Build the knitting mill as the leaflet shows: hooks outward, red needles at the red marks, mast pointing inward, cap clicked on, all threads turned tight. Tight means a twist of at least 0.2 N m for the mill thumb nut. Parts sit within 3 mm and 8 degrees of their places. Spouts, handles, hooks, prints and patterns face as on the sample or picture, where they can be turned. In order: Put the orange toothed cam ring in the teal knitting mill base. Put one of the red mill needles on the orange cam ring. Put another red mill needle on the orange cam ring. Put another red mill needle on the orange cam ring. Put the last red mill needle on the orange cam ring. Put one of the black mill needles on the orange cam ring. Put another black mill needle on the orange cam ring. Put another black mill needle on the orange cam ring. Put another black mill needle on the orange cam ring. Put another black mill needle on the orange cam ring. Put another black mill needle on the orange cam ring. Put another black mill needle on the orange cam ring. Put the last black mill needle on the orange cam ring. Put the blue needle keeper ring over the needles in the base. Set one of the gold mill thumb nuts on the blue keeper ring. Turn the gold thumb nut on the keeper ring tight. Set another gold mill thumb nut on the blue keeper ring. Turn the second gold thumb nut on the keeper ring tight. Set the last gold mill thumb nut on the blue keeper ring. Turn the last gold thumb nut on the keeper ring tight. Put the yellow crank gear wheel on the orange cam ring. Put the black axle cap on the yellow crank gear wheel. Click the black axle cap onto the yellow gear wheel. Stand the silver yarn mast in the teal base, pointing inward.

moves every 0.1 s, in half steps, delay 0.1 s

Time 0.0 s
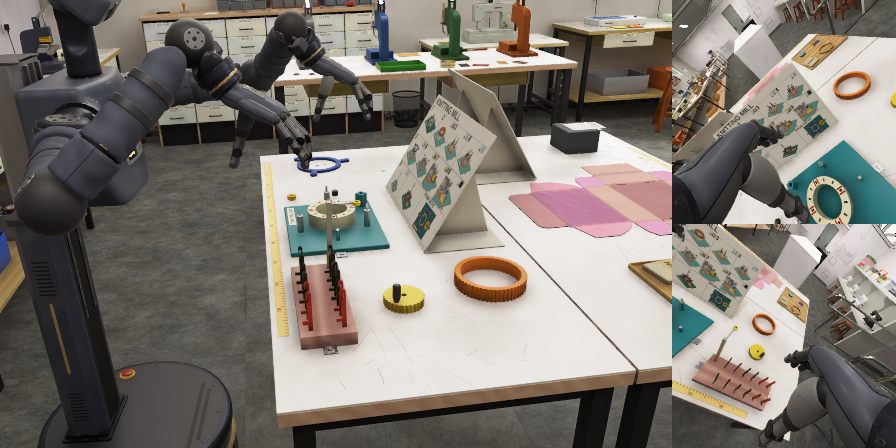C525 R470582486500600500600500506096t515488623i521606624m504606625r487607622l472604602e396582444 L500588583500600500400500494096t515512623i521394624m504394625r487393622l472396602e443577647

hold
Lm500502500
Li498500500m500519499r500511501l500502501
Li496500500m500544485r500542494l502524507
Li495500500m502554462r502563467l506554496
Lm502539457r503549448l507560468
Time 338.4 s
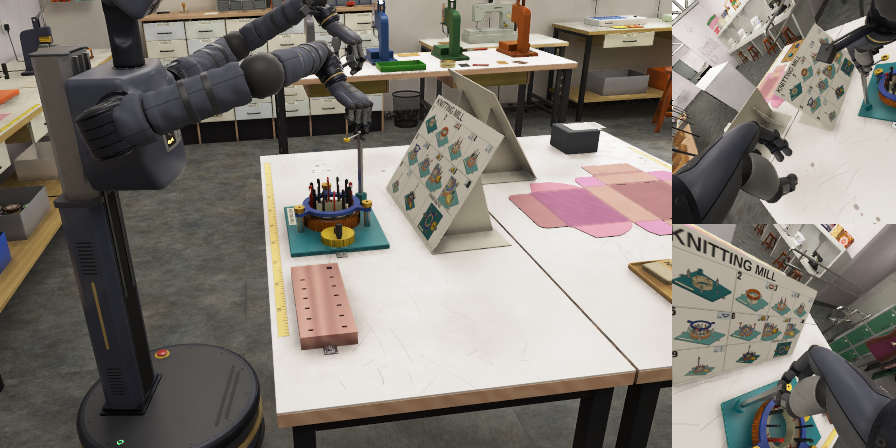C525 R510609615502600495577495436000t515537625i516556626m507545563r490543556l478542551e459560559 L503581692500600500410500543025t515473624i524433626m506433625r490460566l478461559e416568730

R500516500m500500499
R500522500t506535482r500500499l500501499
R500528500
R500532500
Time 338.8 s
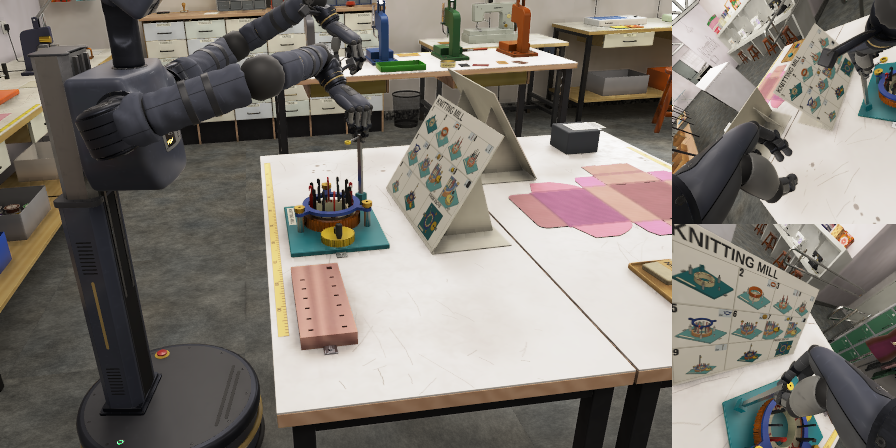C525 R510611616502600495577495436000t514538624i516556626m507545563r490543556l478541551e460561559 L503581692500600500410500543025t515473624i524433626m506433625r490460566l478461559e416568730

R503530501
R503526501e506528498
R500522500e506528498
R500520500e504520500
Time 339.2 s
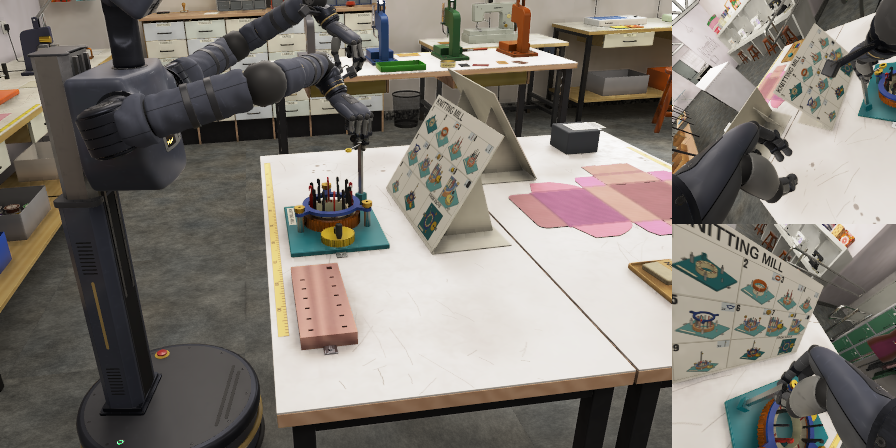C525 R510616616502600495577495436000t514538624i516556626m507545563r490543556l478542551e460565559 L503581692500600500410500543025t515473624i524433626m506433625r490460566l478461559e416568730

R500518500
R500518500
R502518499
hold
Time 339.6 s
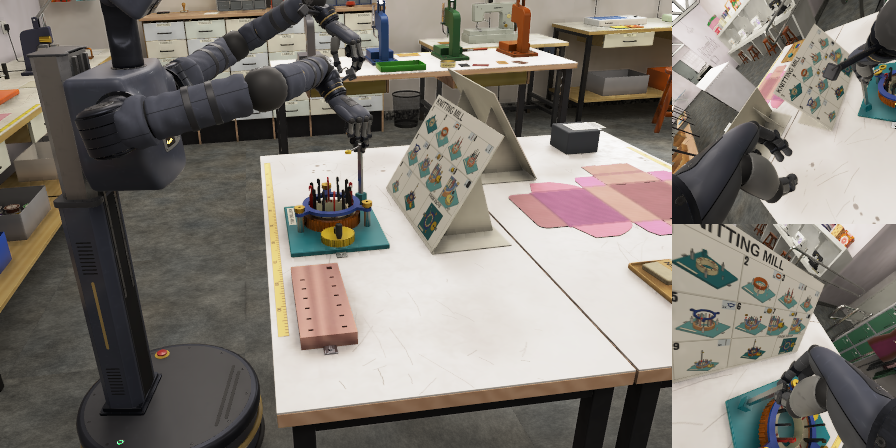C525 R510617616503600495577494436000t514538624i516556626m507545563r490543556l478542551e461567559 L503581692500600500410500543025t515473624i524433626m506433625r490460566l478461559e416568730

hold
hold
R500508500t508529487i506470485
R500504500t505520492i503479491
R500504500t501507498i501492498
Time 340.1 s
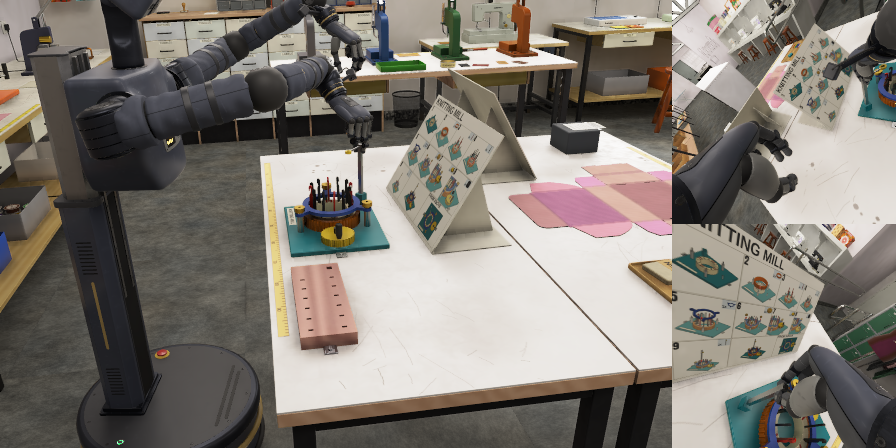C525 R510618616503600495577495436000t514538624i516556626m507545563r490543556l478542551e461567559 L503581692500600500410500543025t515473624i524433626m506433625r490460566l478461559e416568730

R500504500t499499500i499500500
Rt499498500i498501500
Rt500497500i499502499
Rt500497499i499503499
